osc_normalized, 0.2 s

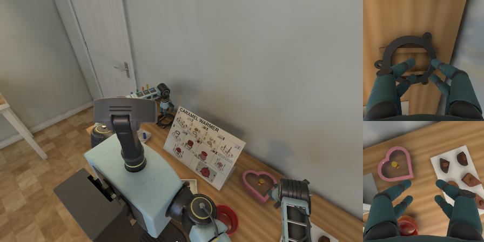R 365 -460 201, 40 -16 -90, -38 -92 0, 46, tips 19 -31 131, 19 31 131, -19 32 131, -19 -31 131. L 601 355 73, 19 4 -98, 98 4 20, 30, tips 18 23 132, 19 -23 131, -19 -23 131, -19 23 131. Base. Camera -108 -288 874, 59 43 -68, 61 -79 4

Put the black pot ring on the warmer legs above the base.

[0.000, 0.000, 0.000, 0.000, 0.000, 0.000, 0.16, 0.000, 0.000, 0.000, 0.000, 0.000, 0.000, 0.000, 0.000, 0.000, 0.000, 0.000, 0.000, 0.091, -0.018, -0.044, -0.017, -0.016, -0.024, 0.47, 0.000, 0.000, 0.000, 0.000, 0.000, 0.000, 0.000, 0.000, 0.000, 0.000, 0.000, 0.000, 0.000, 0.000, 0.000]
